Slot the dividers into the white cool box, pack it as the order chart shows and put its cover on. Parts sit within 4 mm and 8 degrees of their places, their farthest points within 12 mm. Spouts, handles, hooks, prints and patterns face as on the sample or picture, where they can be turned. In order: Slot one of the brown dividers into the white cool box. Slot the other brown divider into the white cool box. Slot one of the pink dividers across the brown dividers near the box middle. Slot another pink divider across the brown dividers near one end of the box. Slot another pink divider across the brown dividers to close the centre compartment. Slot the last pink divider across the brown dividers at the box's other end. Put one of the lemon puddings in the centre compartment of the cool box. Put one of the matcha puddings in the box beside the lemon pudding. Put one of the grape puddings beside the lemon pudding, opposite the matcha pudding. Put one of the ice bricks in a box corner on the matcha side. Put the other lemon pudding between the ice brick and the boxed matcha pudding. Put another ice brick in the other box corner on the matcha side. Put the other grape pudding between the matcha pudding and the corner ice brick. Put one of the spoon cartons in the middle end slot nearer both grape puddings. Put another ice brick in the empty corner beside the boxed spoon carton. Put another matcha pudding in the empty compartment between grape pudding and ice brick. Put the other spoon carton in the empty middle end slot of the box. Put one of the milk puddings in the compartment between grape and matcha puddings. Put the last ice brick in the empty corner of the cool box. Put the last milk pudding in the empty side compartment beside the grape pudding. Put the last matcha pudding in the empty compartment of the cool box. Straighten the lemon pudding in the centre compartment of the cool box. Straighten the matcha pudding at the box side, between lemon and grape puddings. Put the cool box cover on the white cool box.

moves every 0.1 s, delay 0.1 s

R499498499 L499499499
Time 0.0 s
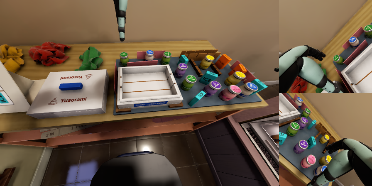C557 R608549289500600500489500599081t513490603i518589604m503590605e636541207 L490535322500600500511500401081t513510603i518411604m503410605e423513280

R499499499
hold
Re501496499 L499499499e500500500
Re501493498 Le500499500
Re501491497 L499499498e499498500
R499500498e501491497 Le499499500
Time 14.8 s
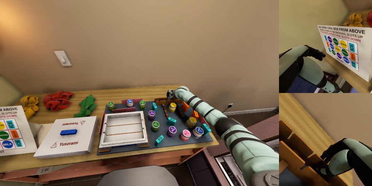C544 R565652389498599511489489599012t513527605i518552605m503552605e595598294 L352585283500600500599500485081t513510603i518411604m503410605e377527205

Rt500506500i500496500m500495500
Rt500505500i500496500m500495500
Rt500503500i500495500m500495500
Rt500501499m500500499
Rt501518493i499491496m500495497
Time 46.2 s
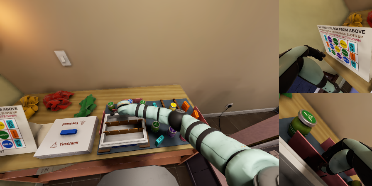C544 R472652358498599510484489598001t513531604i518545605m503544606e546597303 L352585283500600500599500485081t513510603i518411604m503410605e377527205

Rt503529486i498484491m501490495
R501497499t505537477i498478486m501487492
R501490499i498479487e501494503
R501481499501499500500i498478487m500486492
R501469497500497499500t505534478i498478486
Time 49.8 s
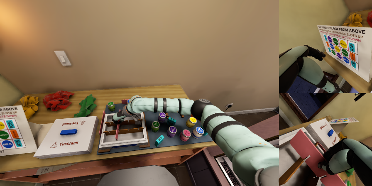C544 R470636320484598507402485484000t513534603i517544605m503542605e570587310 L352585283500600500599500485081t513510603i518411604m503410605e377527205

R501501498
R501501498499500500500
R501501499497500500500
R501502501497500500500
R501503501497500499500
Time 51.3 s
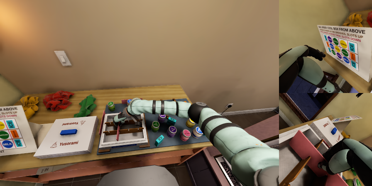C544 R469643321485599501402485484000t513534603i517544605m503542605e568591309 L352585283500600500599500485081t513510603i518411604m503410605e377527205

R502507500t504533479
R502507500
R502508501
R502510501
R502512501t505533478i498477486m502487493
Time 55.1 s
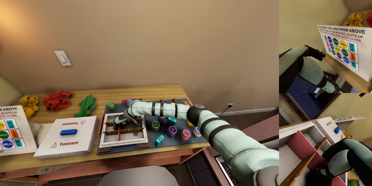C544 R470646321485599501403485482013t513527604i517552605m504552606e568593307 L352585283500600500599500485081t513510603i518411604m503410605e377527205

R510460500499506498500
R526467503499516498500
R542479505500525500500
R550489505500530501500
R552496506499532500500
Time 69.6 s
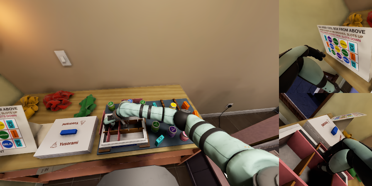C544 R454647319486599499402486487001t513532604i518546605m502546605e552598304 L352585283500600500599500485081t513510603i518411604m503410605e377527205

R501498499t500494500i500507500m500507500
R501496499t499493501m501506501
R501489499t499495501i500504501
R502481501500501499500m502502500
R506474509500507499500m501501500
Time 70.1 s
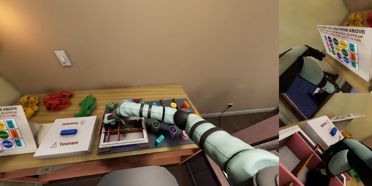C544 R454645319486599500402487487014t513526605i518553605m502552605e553597304 L352585283500600500599500485081t513510603i518411604m503410605e377527205

R511471518500513499500
R516480526499520499500
R519491532499525500500
R521497535500526500500
R521499536500526500500
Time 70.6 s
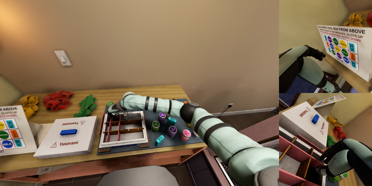C544 R463635335489599503404488526015t512526605i518553605m503553605e561591309 L352585283500600500599500485081t513510603i518411604m503410605e377527205

R521499535500527500500
R521499535501527499500
R521498536501527499500
R521499536500527500500
R520499535500527500500
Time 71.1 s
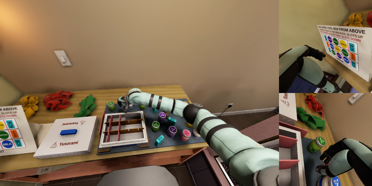C544 R473635354492599507426489566015t512526605i518553605m503553605e563592308 L352585283500600500599500485081t513510603i518411604m503410605e377527205

R520499535500527500500
R521499536501526500500
R520498535501526499500
R519498533500525499500
R517499529500522500500
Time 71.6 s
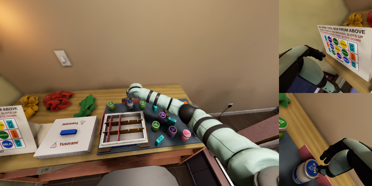C544 R483635374496599510467490594015t512526605i518553605m503553605e558592308 L352585283500600500599500485081t513510603i518411604m503410605e377527205

R513499521501517500500
R509499513501511499500
R505499506500505499500
R502499501500502500500
hold
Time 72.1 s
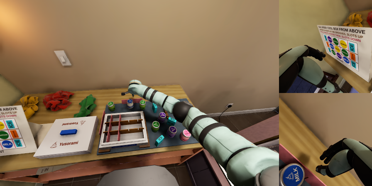C544 R489635383499599510489490599015t512526605i518553605m503553605e551589308 L352585283500600500599500485081t513510603i518411604m503410605e377527205

hold
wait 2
R501505499
R502512500
R502519500500499500500
R502523500
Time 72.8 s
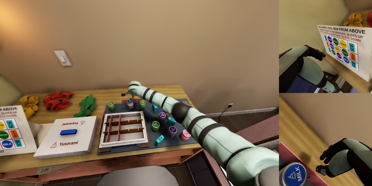C544 R488639383499599510489490599015t512526605i518553605m503553605e549590308 L352585283500600500599500485081t513510603i518411604m503410605e377527205

R502522500
R501518499
R501512499
R501507499
R501503499
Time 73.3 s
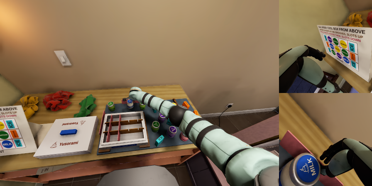C544 R489650384499599510488490599015t512526605i518553605m503553605e546593306 L352585283500600500599500485081t513510603i518411604m503410605e377527205

hold
hold
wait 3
R502498499
hold
hold
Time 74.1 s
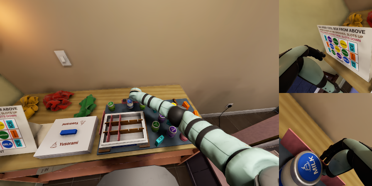C544 R489651384499599510488490599015t512526605i518553605m503553605e545593305 L352585283500600500599500485081t513510603i518411604m503410605e377527205

hold
Rt500506500i500495500m500496500
hold
Rt500506500i500494500m501495500
Rt500506500i500494500m501495500
Rt500506500i500494500m500495500
Rm500495500
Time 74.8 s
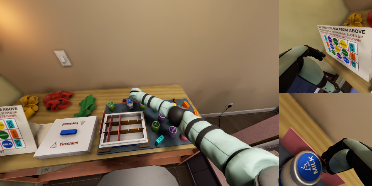C544 R489651384499599510488490599003t512532605i518547606m504548605e545593305 L352585283500600500599500485081t513510603i518411604m503410605e377527205

Rt500503499m500499500
Rt502518492i499488494m500496497
Rt504532482i498479489m501491494
Rt507540474i497474484m501487492
R501494498t507538475
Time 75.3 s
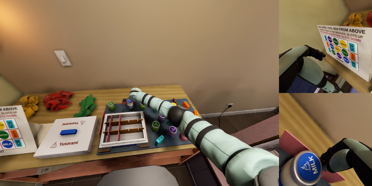C544 R489651384499599510488490599000t512535605i519543606m504546605e545593306 L352585283500600500599500485081t513510603i518411604m503410605e377527205

R501487498
R501478499500500499500
R501468499e508489507
R501459497501499499500
R501453494501497499500
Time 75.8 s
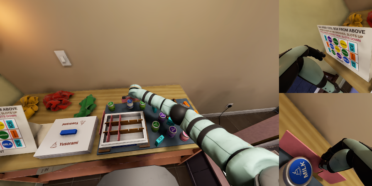C544 R489642384500599510488490599000t511535604i517543605m501546605e548591307 L352585283500600500599500485081t513510603i518411604m503410605e377527205

R500457487500491499500
R499469476500482499500
R500482468500476499500
R500492465500474499500
R499498465499474500500e528501497
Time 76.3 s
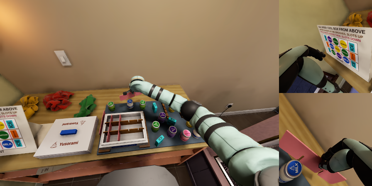C544 R488624374499599512464489593000t511535604i517543605m501546605e562589309 L352585283500600500599500485081t513510603i518411604m503410605e377527205

R498499465499473500500i498474484m503486491
R498499465499473500500
R498500466499474500500
R498500466499474501500
R499499465499474501500
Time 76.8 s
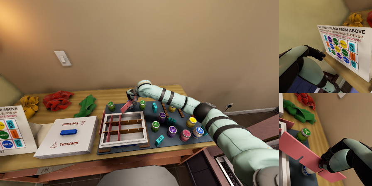C544 R487624355495599510424489564000t511536604i518543605m505546605e575590308 L352585283500600500599500485081t513510603i518411604m503410605e377527205

R499499465499474500500
R498500466499473500500
R498500466499473500500
R498499466499474500500
R499503469500476500500
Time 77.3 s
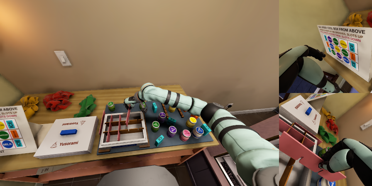C544 R485624337491599506403490520000t511536604i518543605m505546605e581589307 L352585283500600500599500485081t513510603i518411604m503410605e377527205

R499509473500479501500
R499513480501485501500
R500515491
R501512497501499500500t509537475m499486492
hold
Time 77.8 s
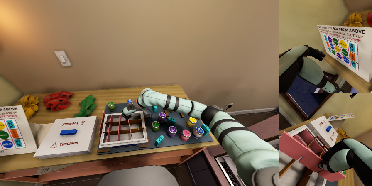C544 R485629325489599505401489489000t511536604i518543605m505546605e581592305 L352585283500600500599500485081t513510603i518411604m503410605e377527205

hold
hold
R501499499500501500500
R501500500500503501500
R501500500499505502500
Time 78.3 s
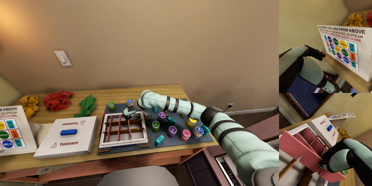C544 R485631325489599505401490489000t512536604i518543605m504546605e581593304 L352585283500600500599500485081t513510603i518411604m503410605e377527205

R501500499499506502500
R501500500499506501500
R501500500499504501500
R501501499500502501500
R501503499
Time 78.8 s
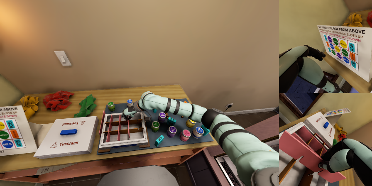C544 R484632325487599504401487499000t512536604i518543605m504546605e582595303 L352585283500600500599500485081t513510603i518411604m503410605e377527205

R501504499
R501504499
R501504499
R501504499
R501503498
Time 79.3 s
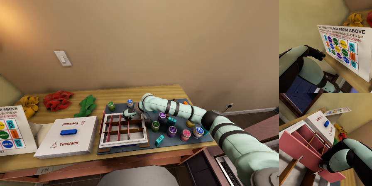C544 R484635325487599505401487499000t512536604i518543605m504546605e582596302 L352585283500600500599500485081t513510603i518411604m503410605e377527205

R501502498500501500500
R501501498499501500500
R501502499497500500500
R501503500496500500500
R501503501497500500500
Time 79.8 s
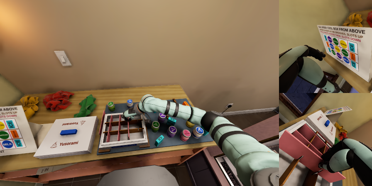C544 R484636325487599503401487500000t512536604i518543605m504546605e582597301 L352585283500600500599500485081t513510603i518411604m503410605e377527205

R501503501498500500500
R501503500
R501504500
R501505500500500500500
R501505500
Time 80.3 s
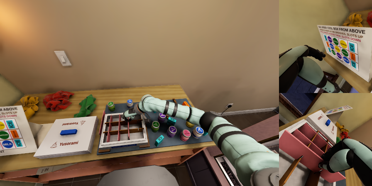C544 R484639325487599499401487501000t512536604i518543605m504546605e581598301 L352585283500600500599500485081t513510603i518411604m503410605e377527205

R501504500t510536475m500485491
R501504499
R501505499
R501505498
R501505498
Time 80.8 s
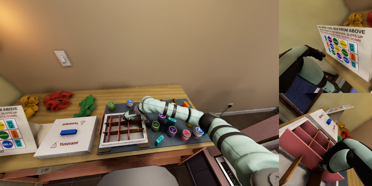C544 R484642326487599499401487501000t512536604i518543605m504546605e581599300 L352585283500600500599500485081t513510603i518411604m503410605e377527205

R501505499500500500500
R501505499
R501504499
R502504500
R502505500
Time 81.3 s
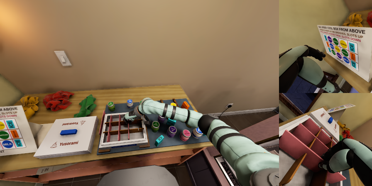C544 R484645326487599499401487501000t512536604i518543605m504546605e580601300 L352585283500600500599500485081t513510603i518411604m503410605e377527205

R501505499
R501504499
R501502499
hold
hold
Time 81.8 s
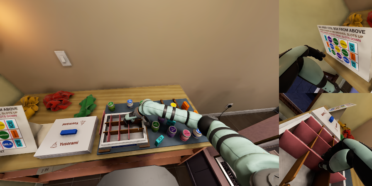C544 R484647326487599499401487501000t512536604i518543605m504546605e580602299 L352585283500600500599500485081t513510603i518411604m503410605e377527206

Rt505524488i498483492m500491495 L506495503500505502500t500496501i500504501m500504500
Rt501504499i500497499m500498499 L513491508501511503500t500490501i500510501m500510500
R501500499t500499500i500501500m500501500 L520493513501518502500t500489501i500512501m500512500
Rt500499500i499501500m500501500 L525496517500524501500t500487500i500512500m500512500
Rt501499500i499502500m500502500 L529497520500528500500t500489500i500511500m500512500
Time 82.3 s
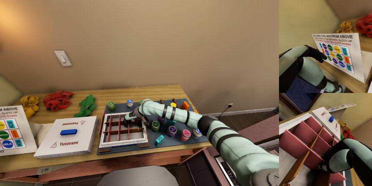C544 R484647326487599499401487501001t512533604i518545606m504547605e580602299 L359583289497600501592503460063t513499605i518424606m503422605e377527205

Rt501498500i499502500m500503500 L531498522500530499500t500489500i500511500m500512500
Rt501492499i500509499m500508500 L531498522501531500500t500487500i500511500m500512500
R501496499t501491499m500510500 L532498522501531500500t500488500i500511500m500512500
R501489499500500499500t500494500i500506499 L532498521500531500500t500490500i500512500m500512500
R501480500i500502500m500505500 L532498522500531499500t500490500i500506500m500510500
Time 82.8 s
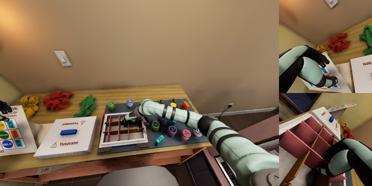C544 R485647326487599499401487501015t513526604i518553605m504555605e580602299 L374583300498600502559503419031t513483605i518439606m504439605e376528207

R503469500500500498500m500500501 L531498522501531499500t500497500i500506500m500505500
R507459500500500498500m500496500e507480511 L531498522501531500500t500496500i500504500m500503500
R515456500500501498500 L531498522500530500500t500496499i500504499m500502499
R525457501500502497500m500497500 L532498522500530499500t501484495i500511496m500506498
R535464503500503497500 L532498522501531499500t500498499i500502499m500501499
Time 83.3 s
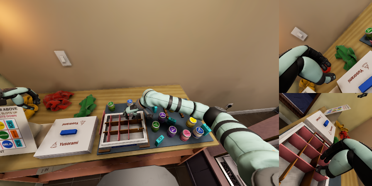C544 R489628326491600499400491502017t513525604i517554605m504555605e584592304 L391583313500600502505502400015t513475604i518448605m504447605e373530217

R542472504500503498500 L532500522501531500500t501490497i500506498m500503499
R547481504500504498500 L531502522501530500500t499506502i500495502m500498501
R550488505500504498500 L531504522501530500500
R552493505499504499500 L531508521501531500500e502507540
R552497505499504499500 L531511521501531500500t500503501e505508543
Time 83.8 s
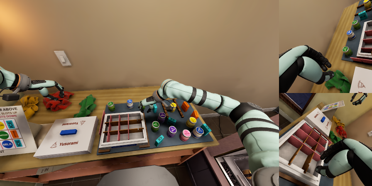C544 R513616329495600500401495509017t513525604i517554605m504554605e602580300 L408585326502600502448503414011t513472604i518449605m504448605e371534235

R552499505500504499500 L531515522501530500500
R552499505500504499500 L530520522500530500500
R551499505500504498500 L529526521501529500500
R551499505499504498500 L528533519501528500500
R550499504499504499500 L524538516501524500500
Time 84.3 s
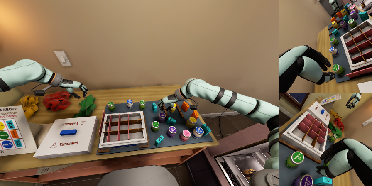C544 R541616332497600501402497517016t513525604i517554605m504554605e620572285 L424597339504600501410504456013t513474604i518448605m504448605e375543260

R550499504500505499500 L519542513501519500500
R551499504500505498500 L514545510501515500500e518529525
R550499504500504498500 L511547507501511499500e518529522
R549499504500504499500 L507544504501507500500e514530513
R549499504500504499500 L503538502501503500500e511532508
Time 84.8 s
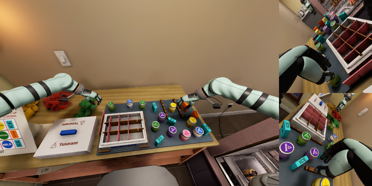C544 R569616335499600500403498525016t513525604i517554605m504554605e629564271 L433623345505600500401505486013t513474604i518448605m504448605e385560277

R545498504500504499500 L501528500501501500500
R540498504499504499500 L500519499501501500500
R530499502 L500509499
R519499501500502499500
R509499500
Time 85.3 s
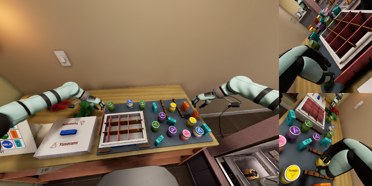C544 R591616338499600500405499531016t513525604i517554605m504554605e632560264 L433635346505600501401505489013t513474604i518448605m504448605e388571279

R502498499
hold
hold
hold
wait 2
R498499498 L499498498
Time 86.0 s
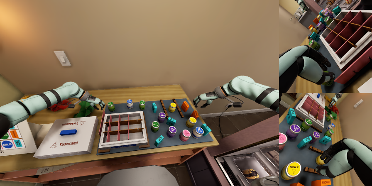C544 R592616338500600500405500532016t513525604i517554605m504554605e632559264 L433635346505600501401505489013t513474604i518448605m504448605e388571279

hold
R499498499
hold
hold
L500498498500505502500
L500498497499512504500
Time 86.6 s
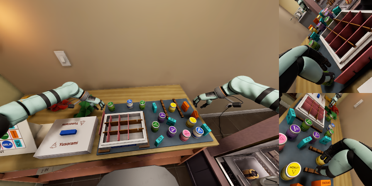C544 R592616338500600500405500532016t513525604i517554605m504554605e632559264 L433634346505600501401505490013t513474604i518448605m504448605e388571279

L501499496500519504500
L501499495500525503500
L501498494500529502500e520508515
L501498493501531502500e521508516
L501499493501532502500e522508514
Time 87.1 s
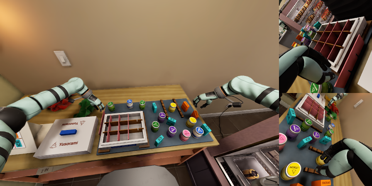C544 R592616338500600500405500532016t513525604i517554605m504554605e632559264 L433634343499600501406499533014t513474604i518448605m504448605e395572285

L501498493501532501500e522505514
L500499493500531501500
L500498494500531502500
L501498494501531501500
L501498493501531501500
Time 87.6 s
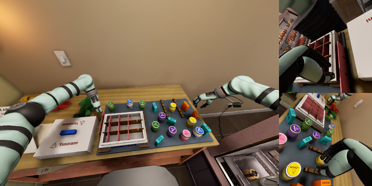C544 R592616338500600500405500532016t513525604i517554605m504554605e632559264 L434634341498600503442497581014t513474604i518448605m504448605e406574292

L500499493501532501500
L500499493500531500500
L500499493500531500500e508496505
L500499494500531500500
L500499494500531500500
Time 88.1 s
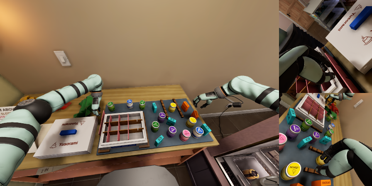C544 R592616338500600500405500532016t513525604i517554605m504554605e632559264 L434634338501600504499496600014t513474604i518448605m504448605e410573294

L500499493500531501500
L500498493499531501500e501494502
L500498494499531500500e500488503
L500499494499531500500e499491502
L500499494499531501500e498495500
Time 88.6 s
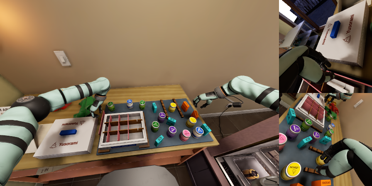C544 R592616338500600500405500532016t513525604i517554605m504554605e632559264 L435634335502600502556497583014t513474604i518448605m504448605e410570295

L500499494499531501500e497498499
L500500493499531501500e493502496
L500505493499531502500
L500510494500530502500
L500519495500526501500
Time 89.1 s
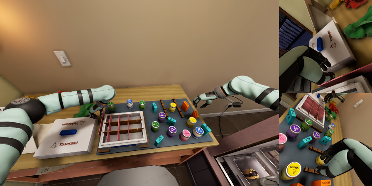C544 R592616338500600500405500532016t513525604i517554605m504554605e632559264 L435636332500600499593501536014t513474604i518448605m504448605e407570293

L500526496500520500500
L500525497500511499500
L499519498
L499512498
L499508498501500500500
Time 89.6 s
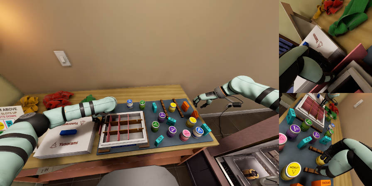C544 R592616338500600500405500532016t513525604i517554605m504554605e632559264 L436648331500600499599501512013t513473604i518448605m504448605e406584288

L500505499
L500501499t500503501
Lt500504501
hold
Lt500500501i500503500m500502500
Lt500497500i500505500m500504500
Lt500496500i500505500m500505500
